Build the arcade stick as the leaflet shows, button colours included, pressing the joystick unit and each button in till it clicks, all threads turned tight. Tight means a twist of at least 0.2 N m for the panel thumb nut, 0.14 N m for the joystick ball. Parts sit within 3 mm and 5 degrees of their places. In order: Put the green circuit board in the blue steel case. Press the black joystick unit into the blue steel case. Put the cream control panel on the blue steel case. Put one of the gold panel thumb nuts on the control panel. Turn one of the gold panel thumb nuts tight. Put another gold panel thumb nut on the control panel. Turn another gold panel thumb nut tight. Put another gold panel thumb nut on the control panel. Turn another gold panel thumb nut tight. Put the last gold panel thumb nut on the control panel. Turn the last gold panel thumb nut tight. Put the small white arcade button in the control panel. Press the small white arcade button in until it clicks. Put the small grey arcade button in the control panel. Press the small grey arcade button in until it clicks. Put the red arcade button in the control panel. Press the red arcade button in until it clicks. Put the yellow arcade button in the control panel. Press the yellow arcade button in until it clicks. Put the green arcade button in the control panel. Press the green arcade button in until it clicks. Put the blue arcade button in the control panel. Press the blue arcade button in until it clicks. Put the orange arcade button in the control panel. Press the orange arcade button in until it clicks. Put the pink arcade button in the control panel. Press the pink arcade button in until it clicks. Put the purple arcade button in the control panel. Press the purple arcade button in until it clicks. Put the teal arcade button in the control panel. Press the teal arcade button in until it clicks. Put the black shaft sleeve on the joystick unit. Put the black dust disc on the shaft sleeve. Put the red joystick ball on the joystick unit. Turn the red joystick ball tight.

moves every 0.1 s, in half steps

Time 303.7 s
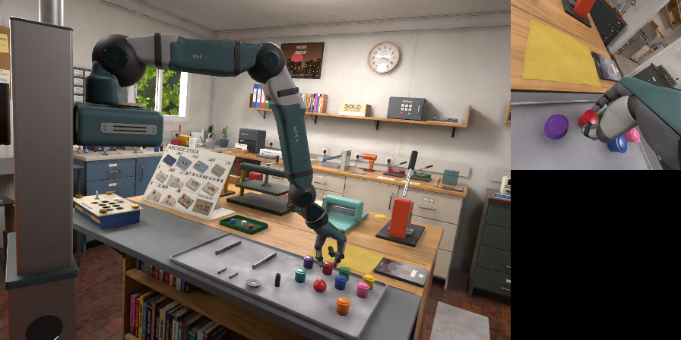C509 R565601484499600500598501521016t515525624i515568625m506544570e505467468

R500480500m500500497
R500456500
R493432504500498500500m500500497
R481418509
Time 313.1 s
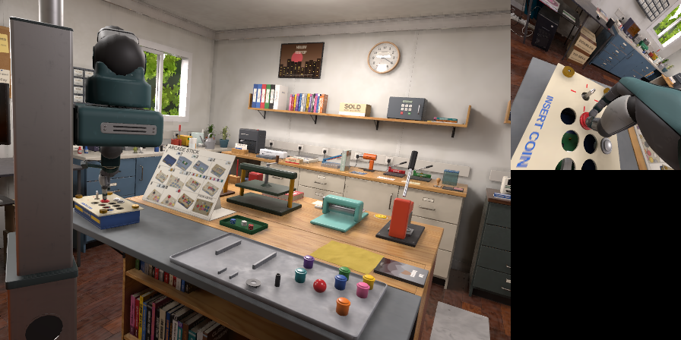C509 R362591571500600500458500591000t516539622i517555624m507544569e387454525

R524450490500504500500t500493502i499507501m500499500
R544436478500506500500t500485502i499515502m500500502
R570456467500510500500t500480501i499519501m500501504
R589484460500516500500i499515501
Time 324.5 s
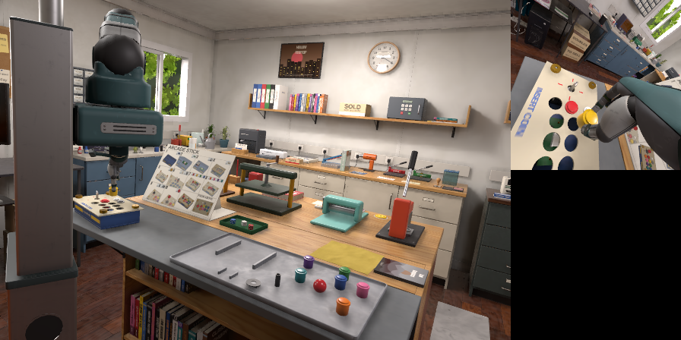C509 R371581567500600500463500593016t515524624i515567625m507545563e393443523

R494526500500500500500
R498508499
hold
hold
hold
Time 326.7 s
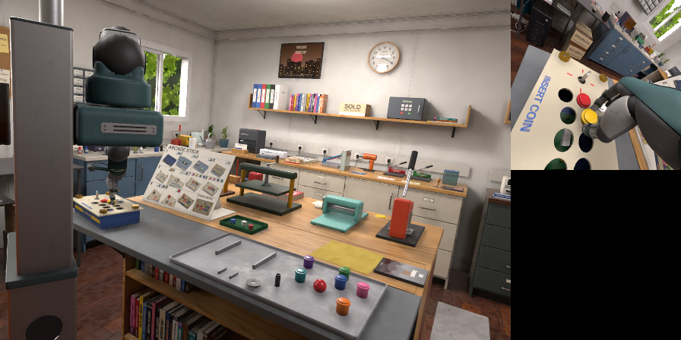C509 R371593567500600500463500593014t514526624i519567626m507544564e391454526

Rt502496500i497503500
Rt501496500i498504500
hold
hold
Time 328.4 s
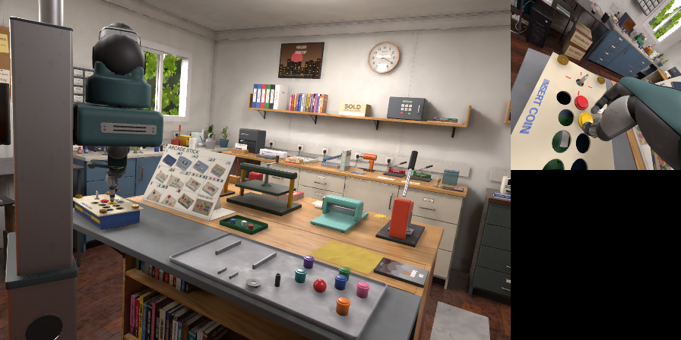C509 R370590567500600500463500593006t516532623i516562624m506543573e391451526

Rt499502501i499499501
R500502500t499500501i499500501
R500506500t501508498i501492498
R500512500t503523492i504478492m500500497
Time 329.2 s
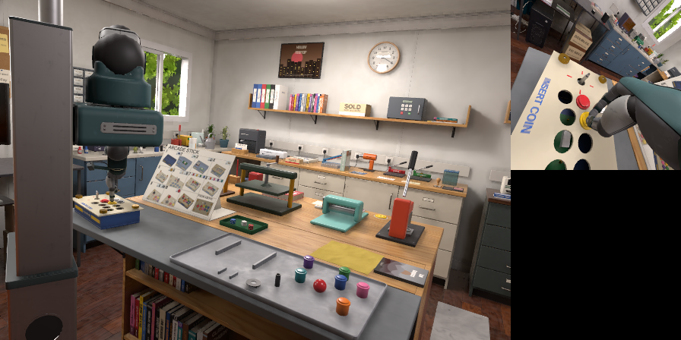C509 R370592567499600501463499593000t516541621i517553623m506544573e391453526

Rt499487504i498510504
Rt499486504i498511503
Rt499485504i498511503
R505520497t499484504i500501500
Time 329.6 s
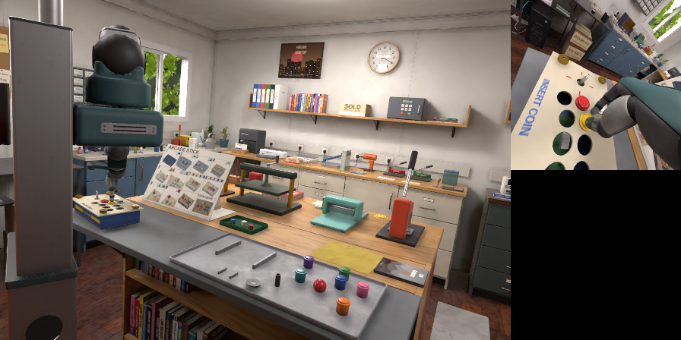C509 R370591568499600500463499593000t516539622i515564626m506544574e391453526

R505502497t499483505
R508478494t499475504i500503500
R525452487500504500500t499470500i500514499
R544438480502508501500t500489498
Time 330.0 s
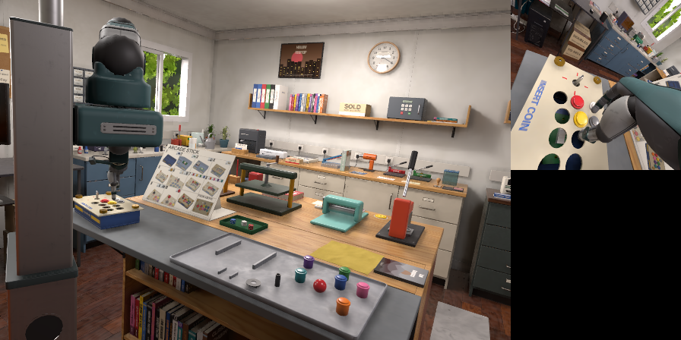C509 R373585566500600500465500594031t515512626i515571625m506544574e392447525

R568458468500512500500t500500498
R587486459500516500500t501507499i500503500
R599500456500520500500
R601502457500522500500
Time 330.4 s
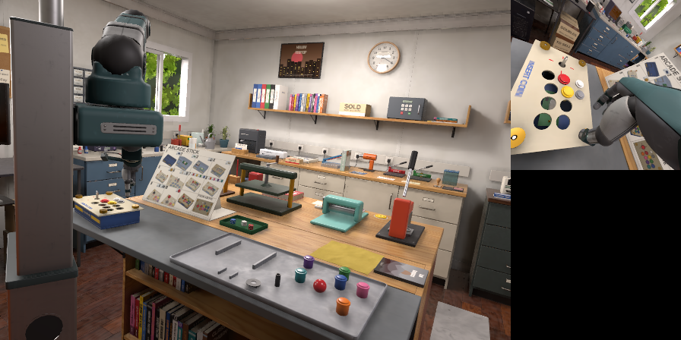C509 R392581557499600501477499597029t515516624i515577625m506544574e402441525

R601502455500522500500t500501500
R601504455498524499500
R603506456498526499500
R603506456501526498500
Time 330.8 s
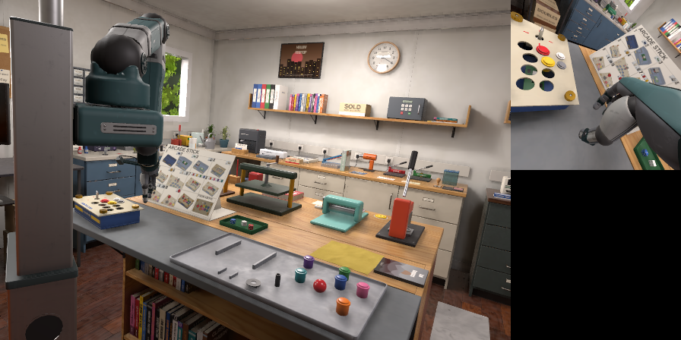C509 R410582549499600500493500600028t515517624i515577625m506544574e416441528

R603504456501528498500
R601504455498530499500
R602504453498532499500
R604504454500534500500
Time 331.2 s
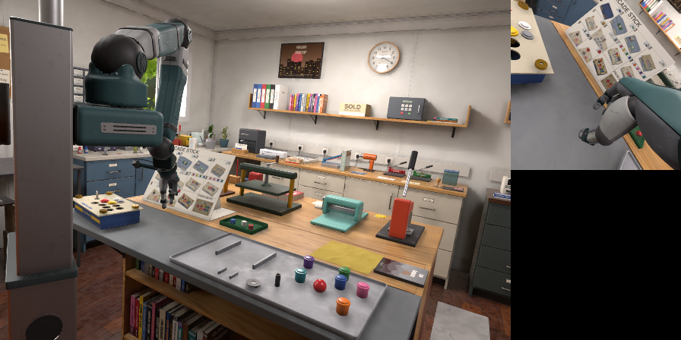C509 R431582539499600500515500599028t515517624i515577625m506544574e433443528

R604504454501534498500
R604504454499534498500
R604504454498536499500
R604504454500536500500
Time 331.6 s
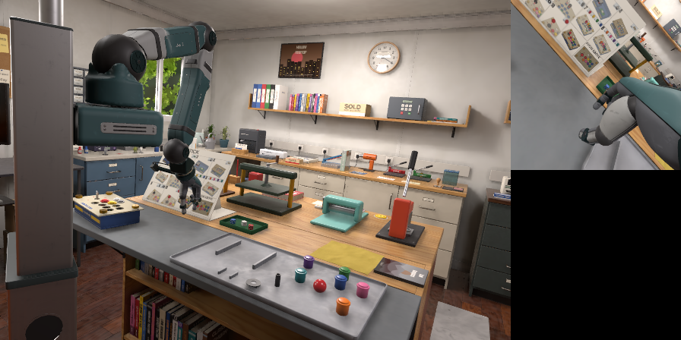C509 R455583529499600500544500590028t515517624i515577625m506544574e453445523

R604504452501536498500
R604504452501536498500
R604504454498534499500
R604502454498534499500
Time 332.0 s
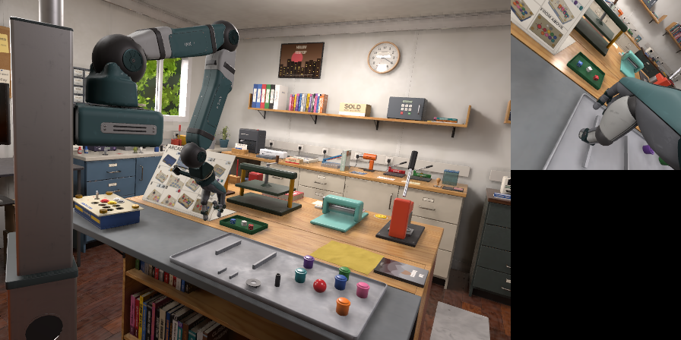C509 R476584519499600500565501576028t515517624i515577625m506544574e472446512

R604502452501534498500
R604502452501532498500
R602504451498530499500
R602504451498528499500
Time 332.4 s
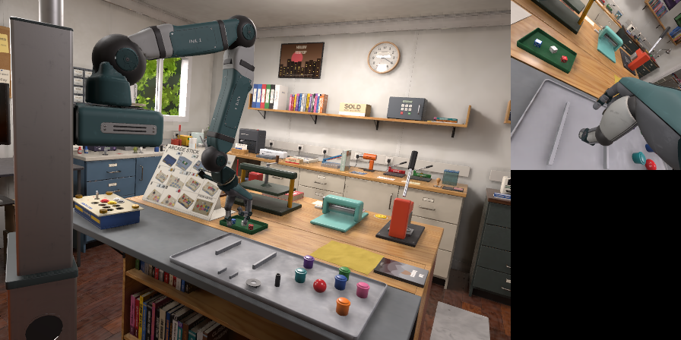C509 R497585510499600500581501558028t515517624i515577625m506544574e485445499

R602502451499526498500
R603502449499524498500
R601502449500524500500
R600502451500522500500
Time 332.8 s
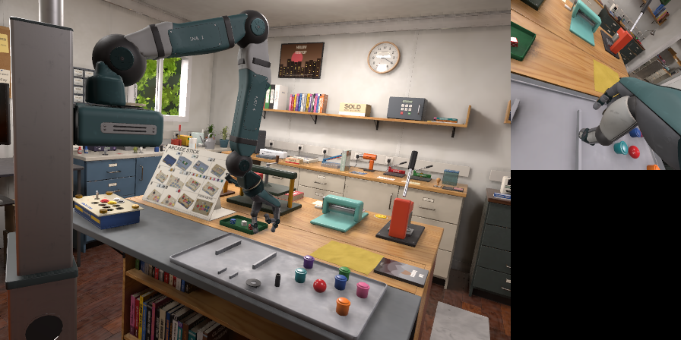C509 R516586501499600500590501544028t515517624i515577625m506544574e493445485

R600502451500520500500
R598504450500518500500
R598504450501518498500
R598502450501516498500
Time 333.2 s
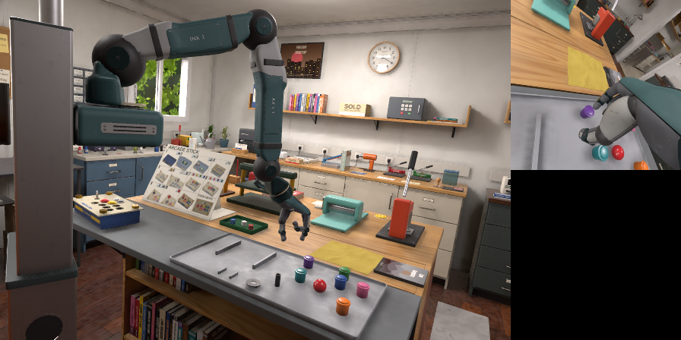C509 R538586492499600500595501530028t515517624i515577625m506544574e498447475

R598502450500516500500
R598502450500514500500
R598502452499512498500
R593506453501512498500
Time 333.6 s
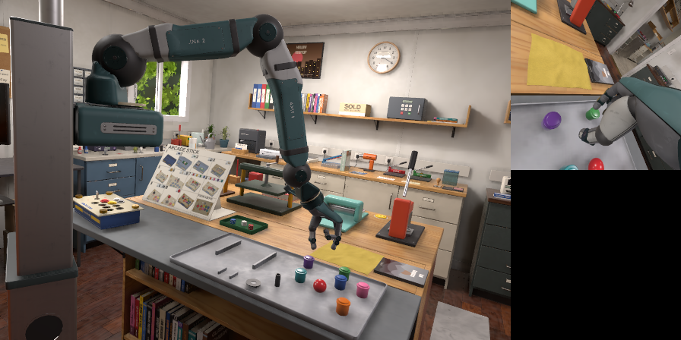C509 R562587481499600500598501519028t515517624i515577625m506544574e502452466

R581514460501510498500
R564526467500508500500
R542536479
R520540487501502498500
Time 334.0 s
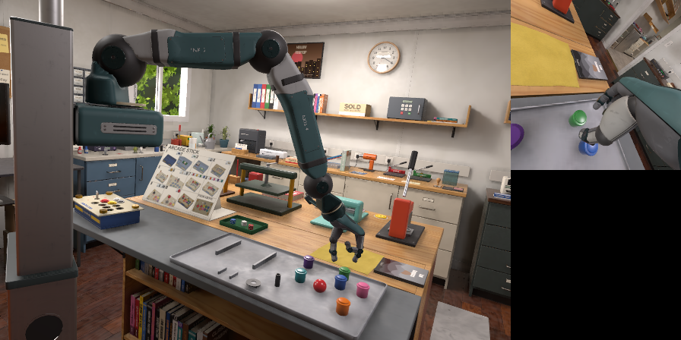C509 R573592475499600500599501514028t515517624i515577625m506544574e505461462

R506526493
R501508498
hold
hold
hold
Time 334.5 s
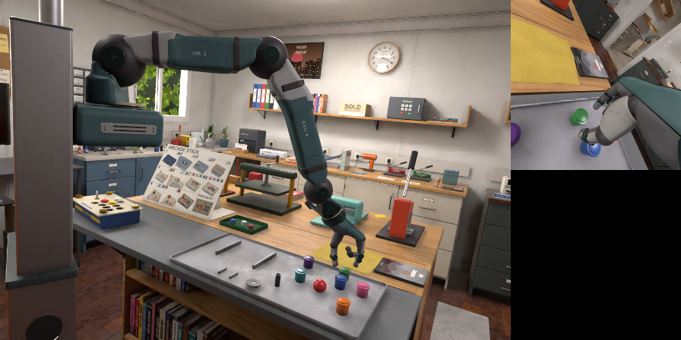C509 R574596474500600500599500513028t515517624i515577625m506544574e506465461

R503504505508510500500
R506508508515520500500
R505514510516522501500
R503516509515518500500t500505500i500496500
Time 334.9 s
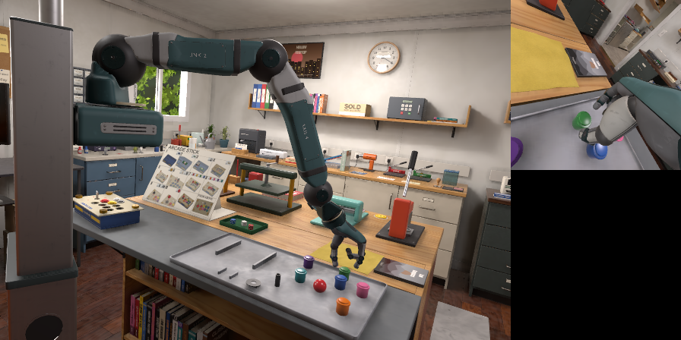C509 R575597476500600507600500504028t515517624i515577625m506544574e506467462

R503520505508512500500
R499524502i500496500
R500516500t500504500i500496500
Ri500496500
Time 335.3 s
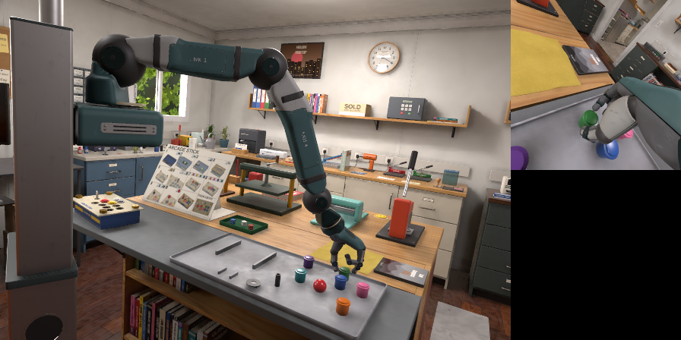C509 R575601477500599513600501497022t516521624i515573625m506544574e506471462

Rt500503500i500496500
Rt500504500i500496500
Ri500496500
Rt500502500i500498500
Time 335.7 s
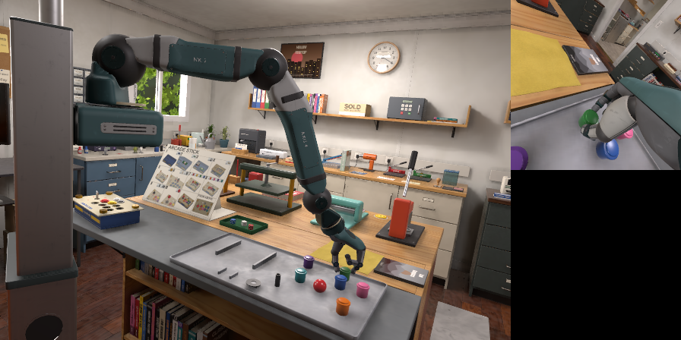C509 R575602477500599513600501497017t516524624i515569626m506544574e506471462

R500500500500500500500t500505499i501494499m500500498
Rt500510497i501490497m500500497
Rm500500497
Rt500511498i501489498m500500497
R500496500m500500497
R500480500t501511498m500500497
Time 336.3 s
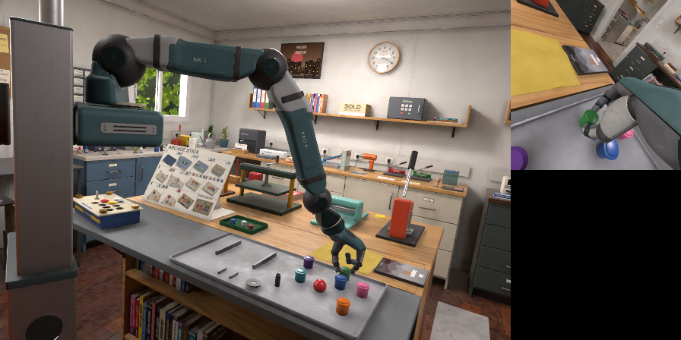C509 R575601477500599513600501497016t515525624i515568626m506544570e506471462

R499458502i501489497m500500497
R493434504
R483420509500498500500m500500497
R456428522500494500500
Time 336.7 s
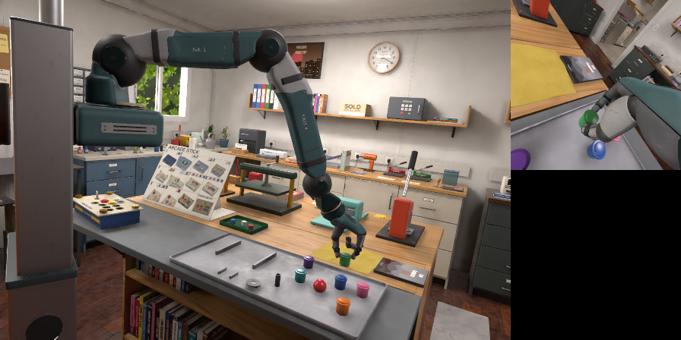C509 R574588478500599513600500498016t515525624i515568625m507544566e505459462

R428448537500490500500m500500497
R413472547500488500500
R405490551499486502500
R403498552499486502500m500501499
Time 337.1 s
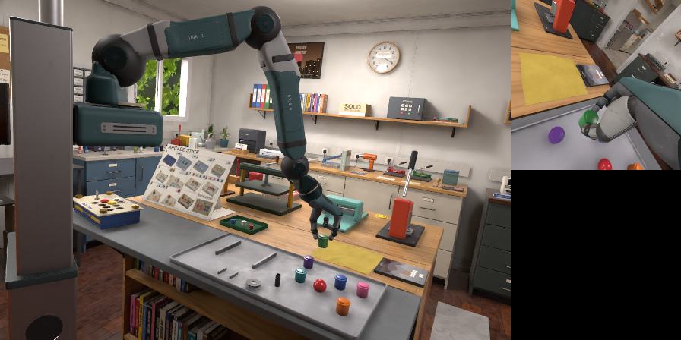C509 R556581486500599512600500506016t515525624i515568625m507544564e500446468

R402498554499484502500
R402498554499484502500
R402498554500482500500
R402496554500482500500
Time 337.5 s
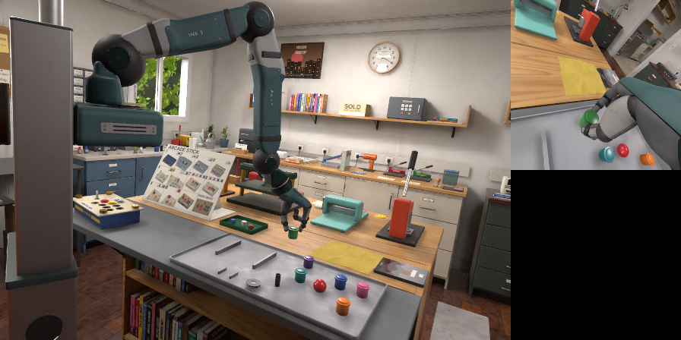C509 R535580497498599512598500519016t515525624i515568625m507545563e495442477

R402498556501480502500
R402498554499478502500
R402498554500478500500
R402496556502476501500
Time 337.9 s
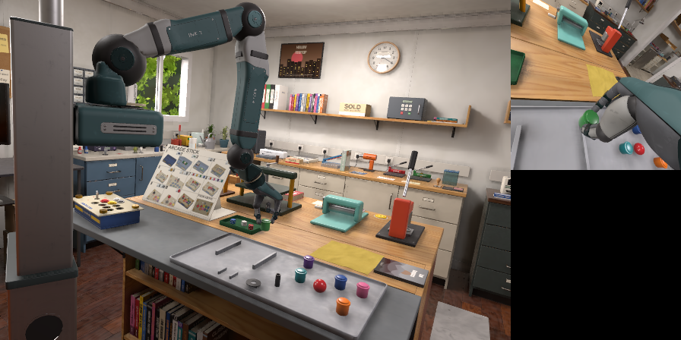C509 R517580506496599511595500532016t515525624i515568625m507545563e490440488

R402496554502474501500
R400498554499474502500
R400498556499472502500
R402496556500470500500
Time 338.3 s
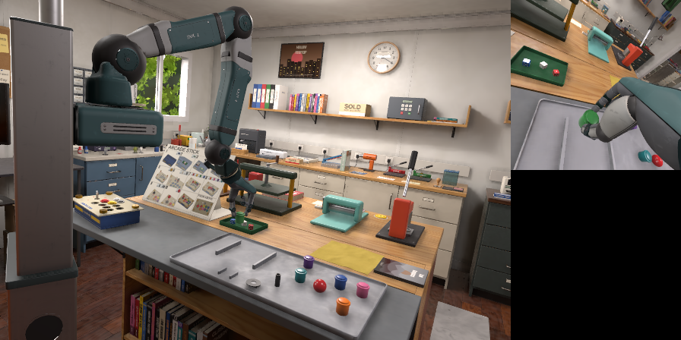C509 R496579517494599511587500550016t515525624i515568625m507545563e480439500

R400496554502470501500
R400498554502470501500
R400498556499468502500
R398496555499466502500
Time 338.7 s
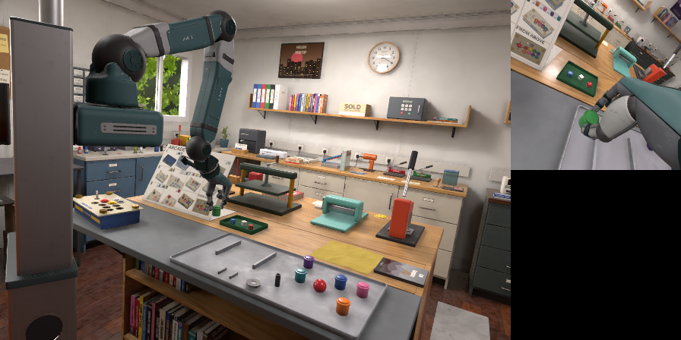C509 R473578529491599509571500570016t515525624i515568625m507545563e467439512

R398496553502466501500
R400496554502468501500
R400498554501468502500
R398496555499468502500
